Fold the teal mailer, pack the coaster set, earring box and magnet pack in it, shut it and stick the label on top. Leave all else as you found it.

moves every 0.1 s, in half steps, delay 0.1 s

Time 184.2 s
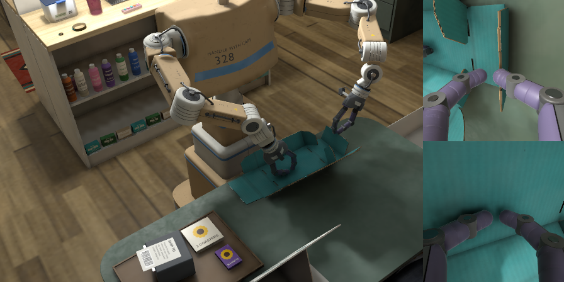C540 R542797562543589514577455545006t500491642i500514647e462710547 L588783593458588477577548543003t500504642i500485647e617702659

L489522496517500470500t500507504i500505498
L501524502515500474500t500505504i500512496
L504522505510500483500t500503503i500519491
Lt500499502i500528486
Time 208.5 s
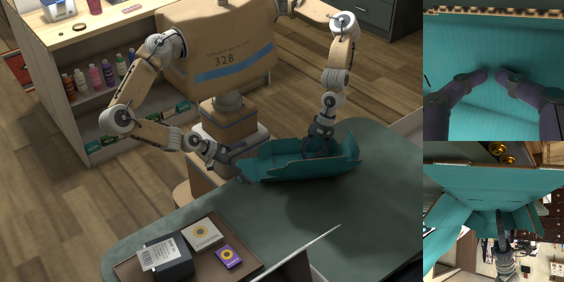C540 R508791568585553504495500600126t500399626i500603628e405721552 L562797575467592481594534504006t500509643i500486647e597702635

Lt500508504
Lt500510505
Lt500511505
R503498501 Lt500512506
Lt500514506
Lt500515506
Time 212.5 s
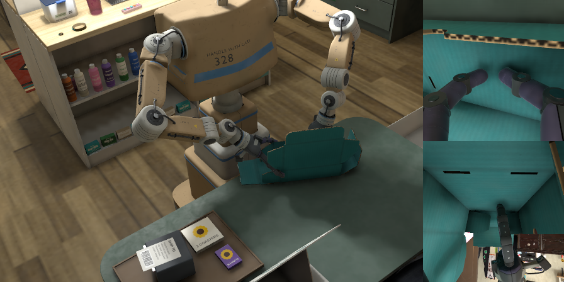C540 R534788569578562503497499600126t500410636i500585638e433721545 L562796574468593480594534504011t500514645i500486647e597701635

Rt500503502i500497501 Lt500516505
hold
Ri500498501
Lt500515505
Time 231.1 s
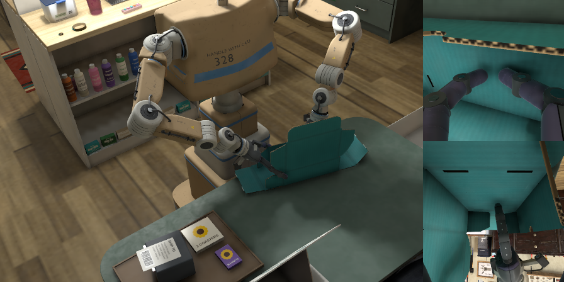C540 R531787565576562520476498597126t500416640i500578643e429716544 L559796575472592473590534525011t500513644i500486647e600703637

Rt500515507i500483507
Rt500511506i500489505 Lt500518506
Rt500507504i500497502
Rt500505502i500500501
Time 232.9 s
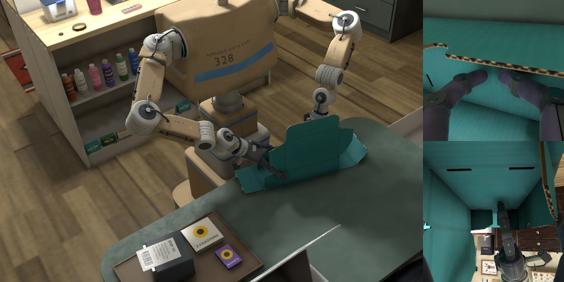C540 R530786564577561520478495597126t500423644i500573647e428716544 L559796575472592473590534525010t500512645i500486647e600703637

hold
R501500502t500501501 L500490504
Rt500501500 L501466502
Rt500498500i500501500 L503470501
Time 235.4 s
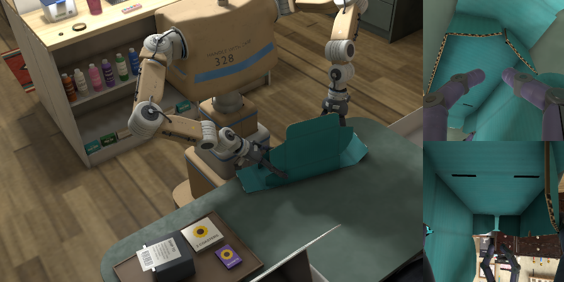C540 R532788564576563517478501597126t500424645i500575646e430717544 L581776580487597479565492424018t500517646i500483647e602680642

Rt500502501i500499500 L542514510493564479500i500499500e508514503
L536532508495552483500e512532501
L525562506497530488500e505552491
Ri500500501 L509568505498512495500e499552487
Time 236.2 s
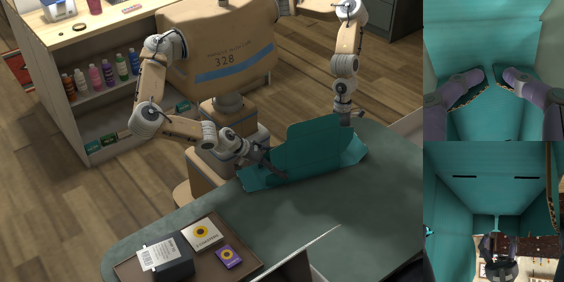C540 R532788564576563517478501597126t500424645i500576646e429717544 L585790580492597479530482406020t500518646i500482647e603691640

Rt500502500 L466502493
L477482497501496502500
L498440505499488507500
Rt500501501 L515414513499472518500t500501501i500499500
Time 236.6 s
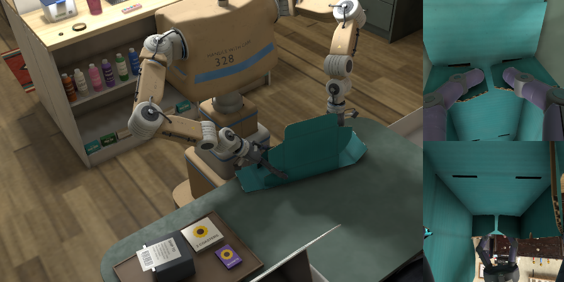C540 R531788564576563517477500597126t500424645i500577645e429717544 L581788579491597480532483407020t500518646i500482647e601691638

R502498504 L522414519501452532500t500501500
L523428523503438542500t500501500
L526440524505432546500
L532454523509432551500
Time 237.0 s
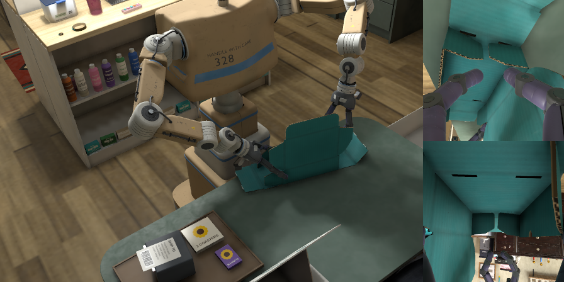C540 R532788565576563517478501597126t500423645i500577645e430717544 L586769582475593473572499430022t500519646i500481647e613685653

L538468522513436553500
L545478522515438554500e529528551
L545486522515442554500
L547488521516440556500
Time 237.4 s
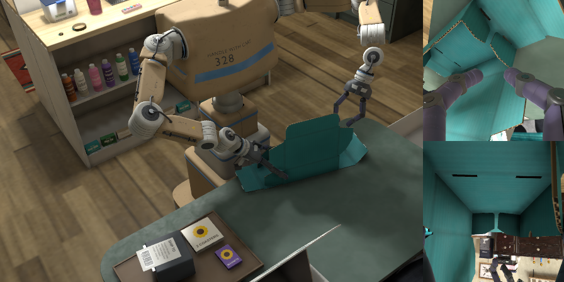C540 R532788565576563517478501597126t500423645i500577645e430717544 L593764586456583466588533466022t500520646i500481647e619689663

L545488522518440555500
L536488517513452544500
L517494510505476522500
L502496504501494506500
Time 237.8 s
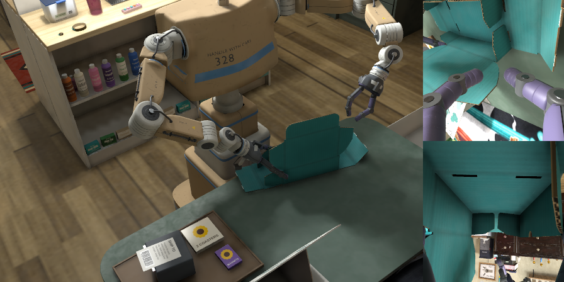C540 R532788565576563517478501597126t500423645i500577645e430717544 L602762589444570455577564504022t500520646i500481647e623697674

hold
hold
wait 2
L496498500
hold
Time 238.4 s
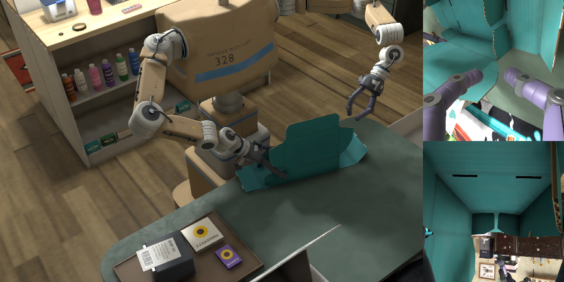C540 R532788565576563517478501597126t500423645i500577645e430717544 L602762589444569455576565505022t500520646i500481647e624698675

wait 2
Rt500501500i500499501
Rt500501500i500499500
Rt500498499i500502499
Rt500495498i500504498
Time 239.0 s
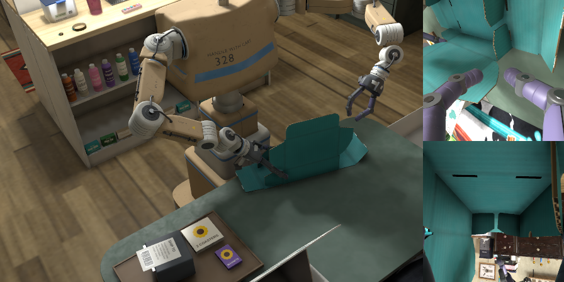C540 R532788565576563517477501597126t500423645i500577645e430717544 L601762589444569455576565505022t500520646i500481647e623698675

Rt500491495i500507496
Rt500493495i500507495
Rt500495496i500506496
Rt500499498i500504497
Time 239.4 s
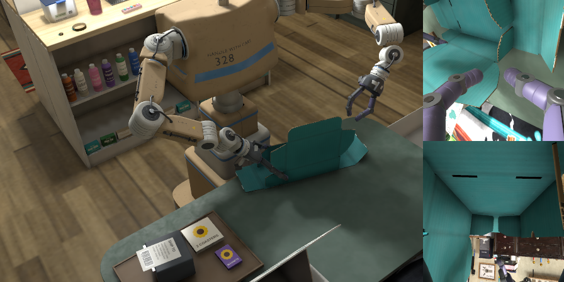C540 R532789565576563517477500597126t500414639i500585640e430717544 L601762589444569455576565505022t500520646i500481647e623698675

hold
Rt500502500
Rt500504503i500494503
Rt500509505i500485507
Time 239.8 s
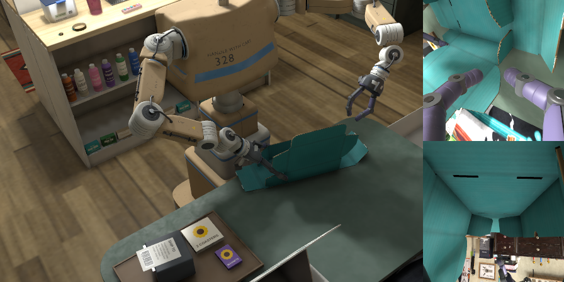C540 R532789565576563517477500597126t500414638i500588638e430717544 L601762589444569455576565505022t500520646i500481647e623698675

Rt500514507i500476510
Rt500513506
Rt500513505i500483506
Rt500511505i500488505
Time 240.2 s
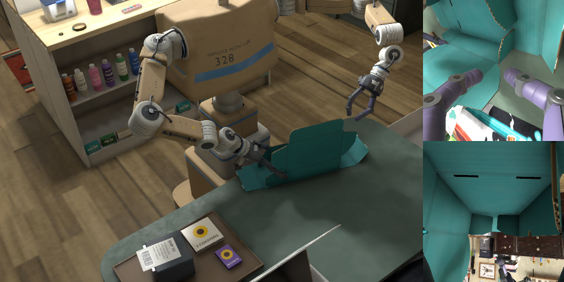C540 R532788565576563517477501597126t500425644i500572645e430717544 L601762589444569455576565505022t500520646i500481647e623698675

Rt500507504i500493504
Rt500505503i500495503
Rt500503502i500497502
Rt500502501i500498501
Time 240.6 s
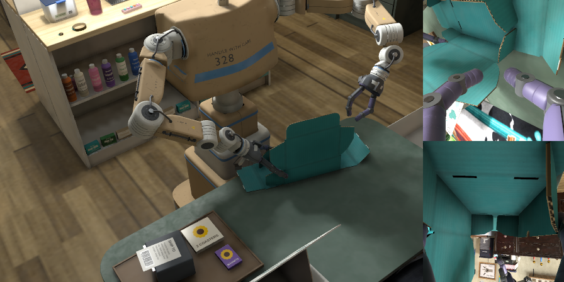C540 R532788564576563517478500597126t500427646i500573646e429717544 L601762589444569455576565505022t500520646i500481647e623698675

R499498503t500502501
hold
hold
R498498501
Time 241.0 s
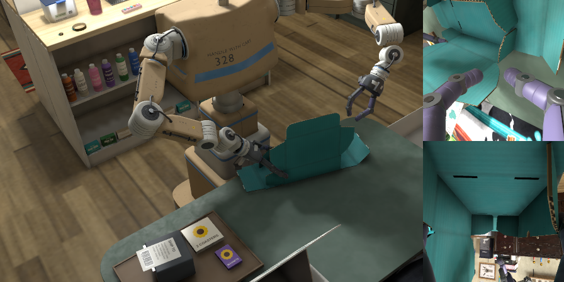C540 R532788564576563517478500597126t500426646i500574646e430717544 L601762589444569455576565505022t500520646i500481647e623698675

Rt500501501i500498501
Rt500501500i500499500
Rt500498499i500501499
Rt500497498i500503498
Rt500493497i500507497
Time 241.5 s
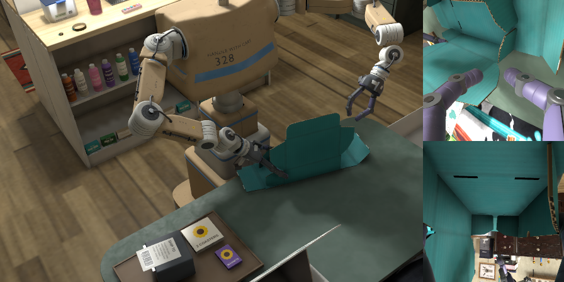C540 R532788564576563517477500597126t500424645i500576645e430717544 L601762589444569455576565505022t500520646i500481647e623698675

Rt500487492i500512493
Rt500488492i500512493
Rt500491492i500509493
hold
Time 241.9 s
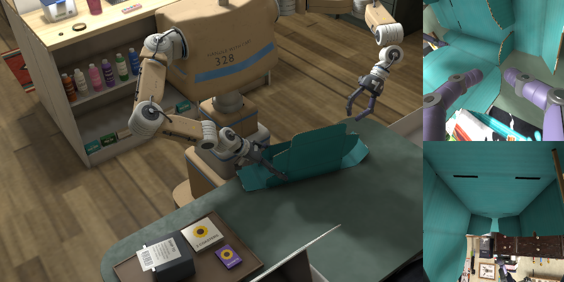C540 R532788564576563517477500597126t500411637i500588638e430717544 L601762589444569455576565505022t500520646i500481647e623698675

hold
Ri500499500
Rt500506505i500490506
Rt500512507i500481509
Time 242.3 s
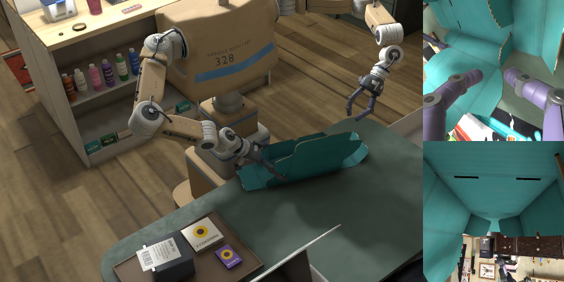C540 R532788564576563517477500597126t500408634i500591635e430717544 L601762589444569455576565505022t500520646i500481647e623698675

Rt500514508i500478510
Ri500484507
Rt500511506i500487506
Rt500512506i500487506
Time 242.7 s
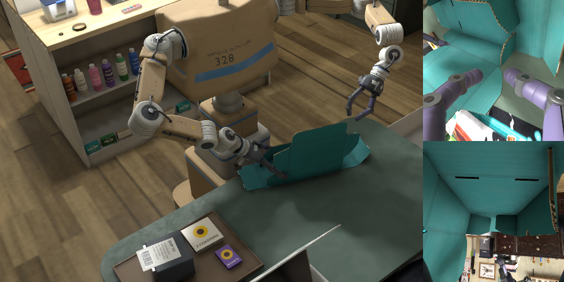C540 R532788564576563517477500597126t500420642i500575644e429716544 L601762589444569455576565505022t500520646i500481647e623698675

Rt500508505i500491505
Ri500494504
Rt500502502i500497502
Ri500498501
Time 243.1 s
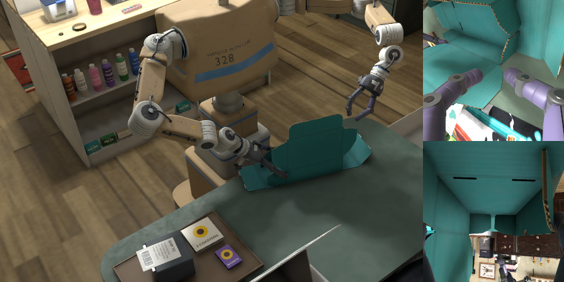C540 R532788564576563517477500597126t500426646i500572647e429716544 L601762589444569455576565505022t500520646i500481647e623698675

Rt500501501i500498501
Rt500501500i500499500
Rt500501500
hold
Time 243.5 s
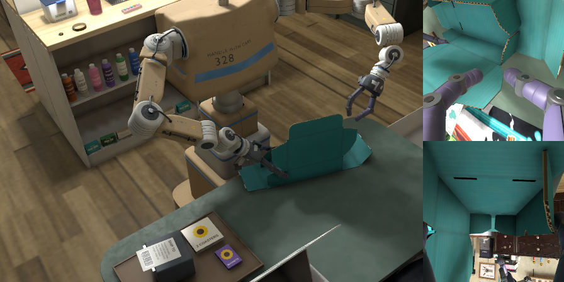C540 R532788564576563517477500597126t500425646i500573646e429716544 L601762589444569455576565505022t500520646i500481647e623698675

Rt500500501i500499501
R499498503
R501498502t500501500i500499501
R506502504t500502500i500499500
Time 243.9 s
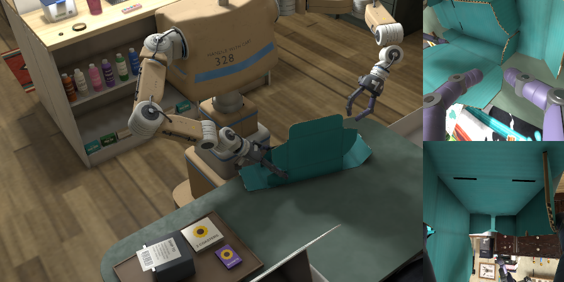C540 R532788564576563517478500597126t500424646i500575646e430716544 L601762589444569455576565505022t500520646i500481647e623698675

R513506505500498500500t500499499i500501499
R514506502t500496498i500503498
R514502502t500499500i500501500
R514502502t500498499i500501499
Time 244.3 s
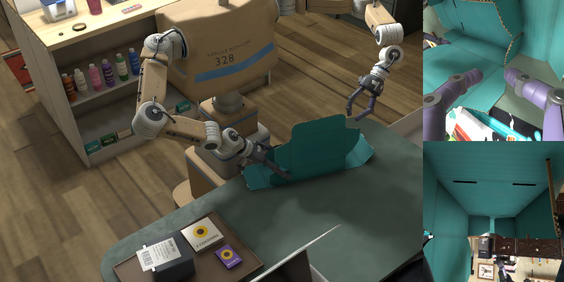C540 R534789565575563518477500597126t500421644i500578644e432717544 L601762589444569455576565505022t500520646i500481647e623698675

R514502502t500491494i500509494
Rt500478483i500521485
Rt500479481i500522483
Rt500487488i500512491
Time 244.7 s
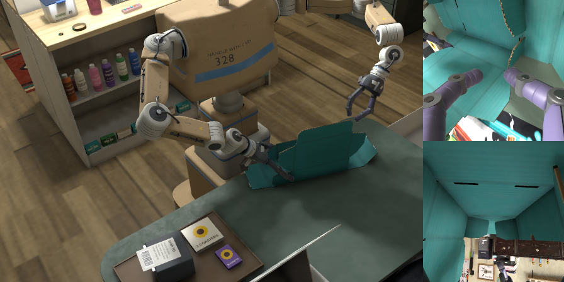C540 R537790565575563518477500597126t500402630i500595633e435718544 L601762589444569455576565505022t500520646i500481647e623698675

Rt500500499i500502499
Rt500502503i500502499
Rt500501501i500499501
Ri500497502
hold
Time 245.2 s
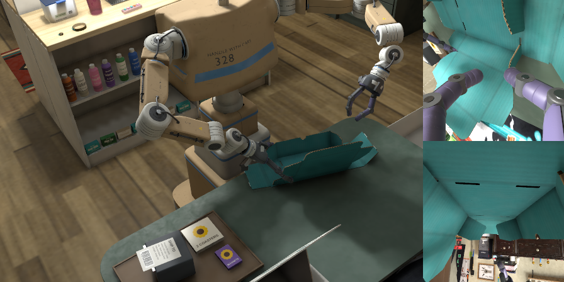C540 R537790565575563518477500597126t500401629i500597632e435718544 L601762589444569455576565505022t500520646i500481647e624698675

hold
R496498500i500498501
hold
hold
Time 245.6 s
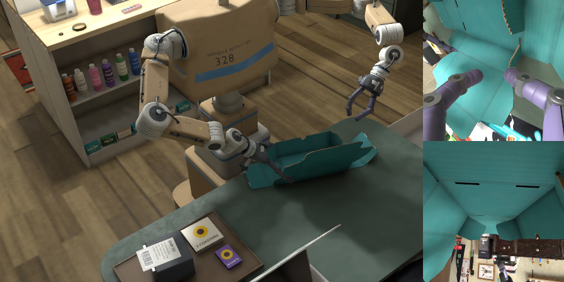C540 R537790565575563518477500597126t500401628i500594634e435718544 L601762589444569455576565505022t500520646i500481647e624698675

Rt500501501i500499501
hold
R485486500
R464468498i500498501
R451456498500502500500t500501501i500499500 L496496502
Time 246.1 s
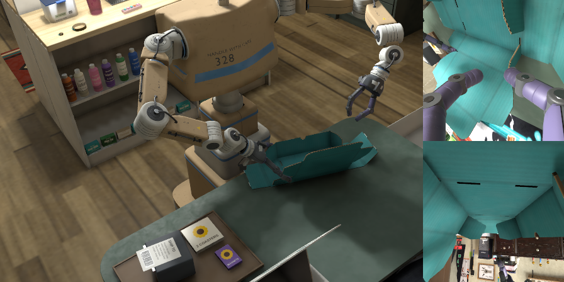C540 R533787565575563518477501597126t500402629i500593634e431716544 L601762589444569455576565505022t500520646i500481647e623698675

R446454498500504500500i500500499
R455458498511514504500t500511510i500489508
R471464500525530511500t500511510i500488509
R481472502534542518500t500513510i500488509
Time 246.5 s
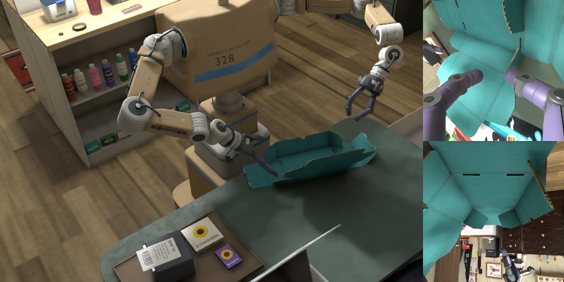C540 R524779564575565514489492599126t500410637i500586640e421711544 L601762589444569455576565505022t500520646i500481647e624698675

R485472500537546519500t500515509i500486507e504470494
R485472500538546520500t500515507i500485505
R483472501538546520500t500511504i500486503
R483472501537544519500t500507501i500488500
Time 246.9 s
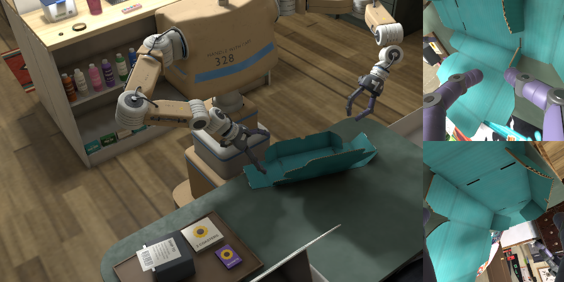C540 R520773564569572508525466591125t500427646i500569647e421704543 L601762589444569455576565505022t500520646i500481647e623698675

R485472500537544519500t500504500i500489500
R485472500538546520500t500504500i500489500
R483472501538546520500t500510500i500488500
R489480500526534515500t500510500i500489500
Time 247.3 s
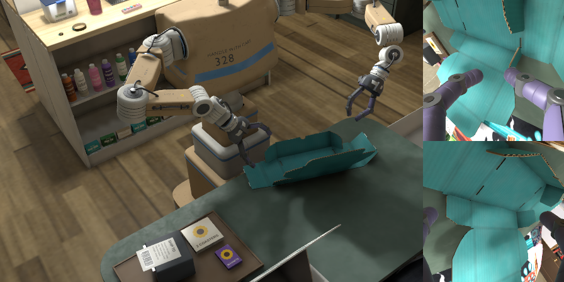C540 R517769563562578507554451568107t500433646i500557647e423700542 L601762589444569455576565505022t500520646i500481647e624698675

R495490502512516508500t500510500i500489500
Rt500508500i500488500
Rt500508500i500488500
Rt500508500i500488500
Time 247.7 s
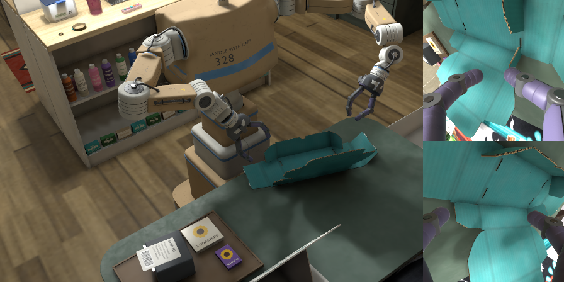C540 R516767563558581507564449557077t500447646i500541647e425697542 L601762589444569455576565505022t500520646i500481647e623698675

Rt500509500i500488500
Rt500509500i500488500
Rt500509500i500488500
Rt500509500i500487500
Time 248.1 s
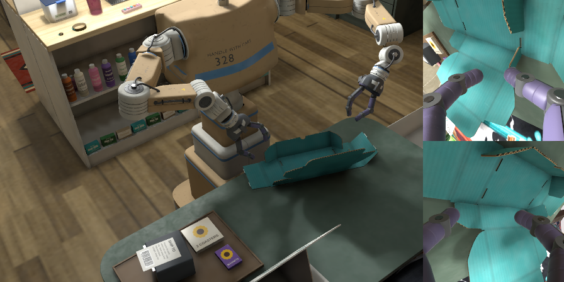C540 R516767563558581507564449557052t500458646i500527647e425697542 L601762589444569455576565505022t500520646i500481647e624698675

Rt500512500i500487500
Rt500512500i500494500
Rt500513500i500495500
Rt500513500
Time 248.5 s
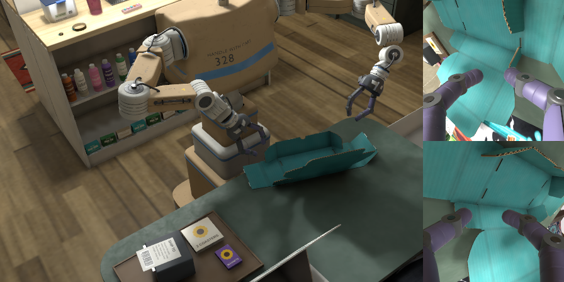C540 R516767563558581507564449558027t500473647i500517647e425697542 L601762589444569455576565505022t500520646i500481647e624698675

Rt500513500 B501501500
Rt500507497i500488495 B504510499
Rt500504500i500499500 B509522498
B513529497
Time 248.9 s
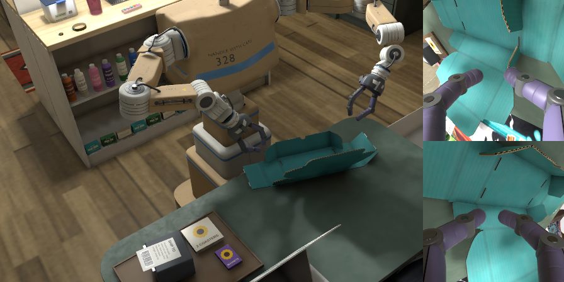C540 R520767564559581507564449557008t500484645i500509645e429697543 L605762590444569455576565504022t500520646i500481647e628698675

Rt500501501i500505502 B511526498
B506514499
hold
hold
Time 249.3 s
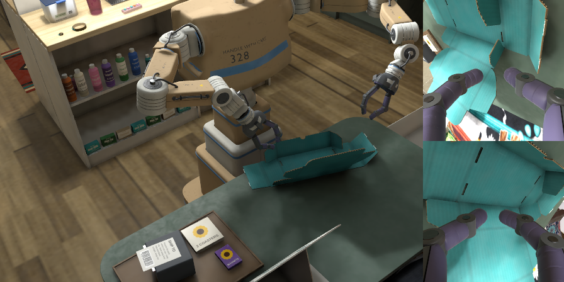C540 R528767565558581506564449557012t500485646i500514647e435697545 L613762591443569455576565504022t500520646i500481647e636698676

hold
hold
hold
hold
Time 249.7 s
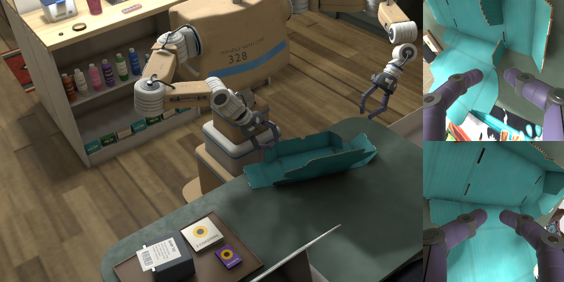C540 R528767565558581506564449557012t500485646i500514647e436697545 L613762591443569455576565504022t500520646i500481647e636698676

hold
hold
hold
R539514509505516506500 L511524495503496501500t500501500i500499500
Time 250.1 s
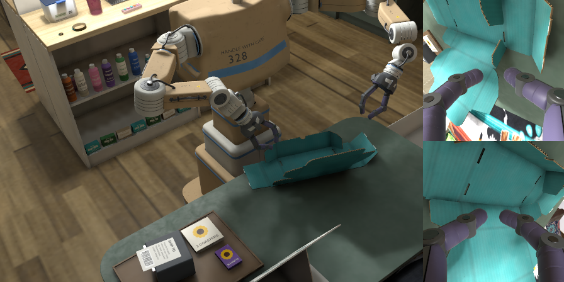C540 R528767565558581506564449557012t500485646i500514647e436697545 L613762591443569455576565504022t500520646i500481647e636698676

R580532517510532513500 L524552489503492503500
R599540521512540517500 L532566488503490503500t500501500i500499500
R597540520511540515500 L531564491505488502500t500501500i500498500
R583546520508536514500 L526560490505488502500t500501500
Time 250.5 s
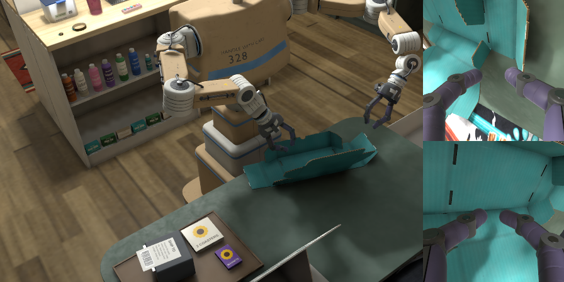C540 R547776569550587500582453534012t500485646i500514647e465699546 L619775588445569454574567512024t500521646i500480647e634705670

R564554515507530510500e598526533 L521556488504490500500i500499500
R536568508504518505500 L500548489503494501500
R512574503 L474536492
R498560501 L463530495499498498500
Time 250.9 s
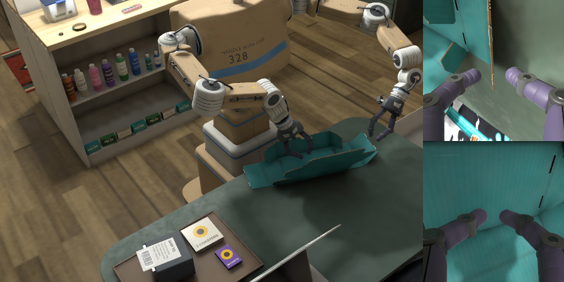C540 R556790571545589497588457520012t500485646i500514647e478707551 L620786585445569453572568516026t500521646i500479647e631711665

R496544500 L464526494t500495500i500505500
R498520501 L479514498
L491504500t500495500i500505500
Lt500495500i500506500
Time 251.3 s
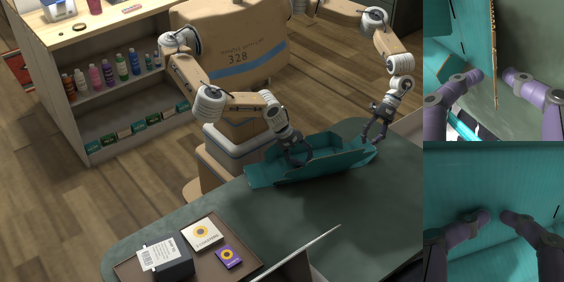C540 R556796571545589496588456520009t500488644i500514647e478711552 L615791585446570453572567516017t500517646i500483647e630714665

Rt500496502 Lt500495500i500506500
R498502501t500495503 Lt500495500i500506500
Rt500494503 Lt500495500i500506500
Lt500495500i500506500
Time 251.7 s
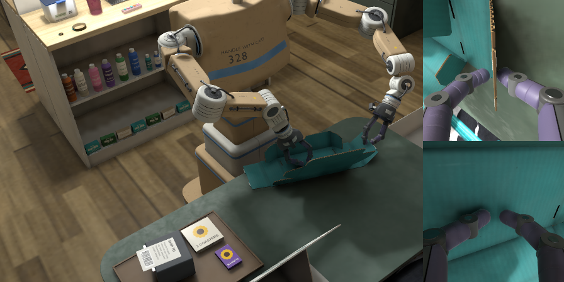C540 R556796571545589496588456520009t500489645i500514647e478711552 L615791584446570452572567516006t500511646i500489647e630714665

Rt500493503 Lt500495500i500506500
Rt500492503 Lt500497499i500505498
Lt500491495i500515492
Rt500491503 Lt500484491i500524486
Lt500483490i500526484
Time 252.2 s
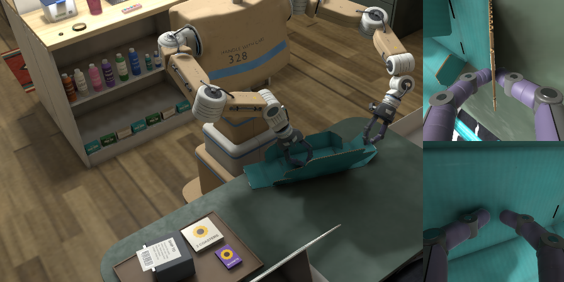C540 R556795571546589496588456520009t500488645i500514647e478711552 L615791584446570452572567516000t500508646i500493647e630714665

Lt500482491i500526485
Rt500490504 Lt500483491
hold
Rt500490504
Rt500490504
R496506500t500489504
L497496503
Rt500489503 L495496513504498498500
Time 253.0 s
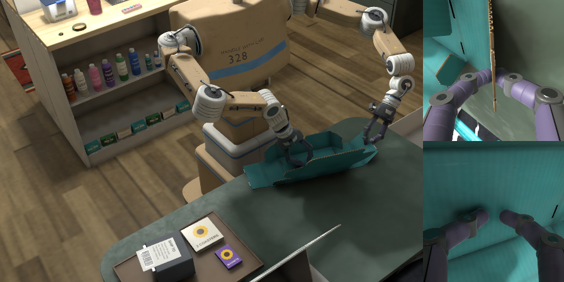C540 R556795571546589496587456520010t500487646i500514647e478711552 L615791584446570452572567516000t500507645i500494646e630714665

Rt500488503 L491494524506494499500
L488494532506492499500
L485494535508490499500
Rt500487504 L483494540511490500500
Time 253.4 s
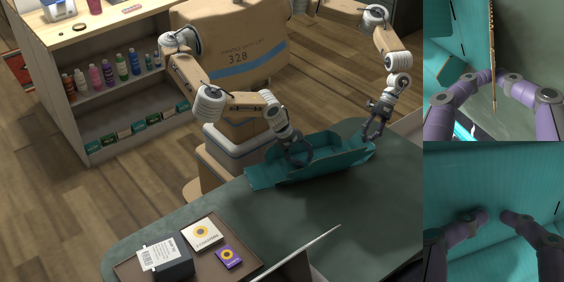C540 R556795571546589496587456520011t500487645i500514647e478711552 L614790589449572453572566522000t500507645i500494646e633714673

L479494542512490501500
L477494541512488501500
Rt500487504 L477494541512488501500
L477494537510490502500
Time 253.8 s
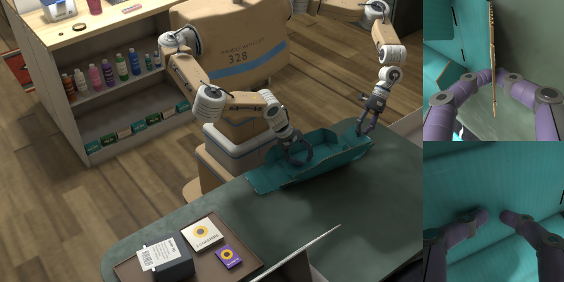C540 R556795571546589497587456520011t500486645i500514647e478711552 L611790597453575454570564533000t500507645i500494646e635713680

L478494534510492502500
L480496529510492502500e503490516
L482496523507494501500
L489494514
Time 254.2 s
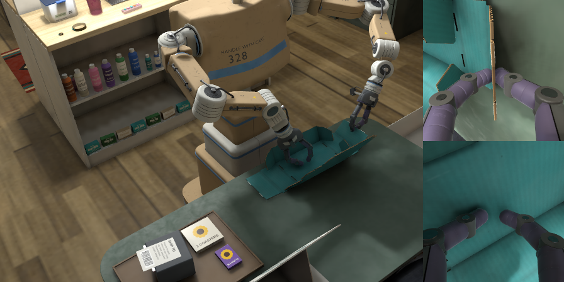C540 R556795571546589497587456520012t500486646i500514647e478711552 L606789605456578456566562543000t500507645i500494646e636712687

L495496504503500501500
Rt500488504
L498496501500500500500
hold
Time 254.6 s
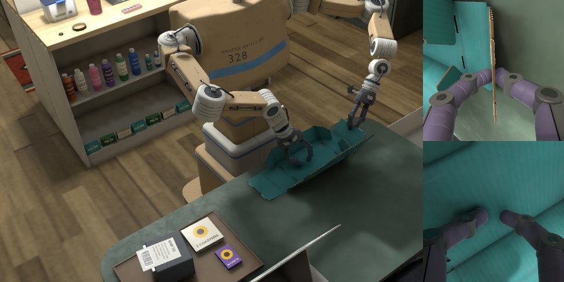C540 R556795571546589497587456520012t500486646i500514647e478711552 L605789606455578457565562545000t500507645i500494646e636711687

L498498501
Rt500489504
hold
hold
